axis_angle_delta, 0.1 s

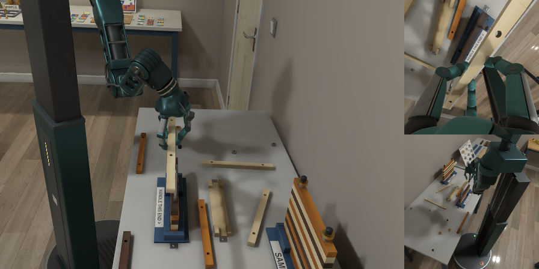R 64 -447 280, 0 0 -100, -83 56 0, 40, tips 0 -15 156, 30 17 153, -30 17 153. Base. Camera -486 -1252 864, 55 67 -50, 79 -61 6

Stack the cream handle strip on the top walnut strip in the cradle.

position: 0.5 -0.3 -0.2; rotation: -0.91 -0.40 0.00 0.6; gripper: 2.5; thumb: 0.0 2.8 -1.6; index: -0.7 -0.4 -0.2; middle: 0.8 -0.5 -0.2
base: 0.0 0.0 0.0
